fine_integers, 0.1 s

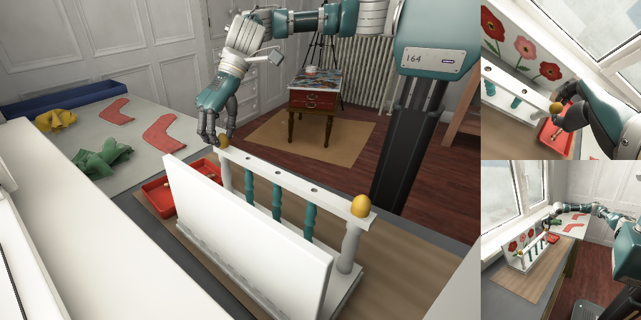R 611 -263 208, -1 -1 -100, 100 -4 -1, 26, tips 16 27 124, 24 68 125, 6 68 125, -10 42 56, -22 41 52. Base. Camera 952 134 484, -59 -59 -55, -68 73 -5
61060,-26314,20818,22652,21728,-230,2622,1589,2677,12430,2421,6801,12504,650,6797,12476,-994,4192,5622,-2236,4112,5161,0,0,0

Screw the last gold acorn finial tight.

61177,-26209,20836,17925,25751,-32,2699,1592,2574,12431,2419,6770,12499,646,6791,12484,-994,4092,5821,-2171,4111,5221,-6,7,4
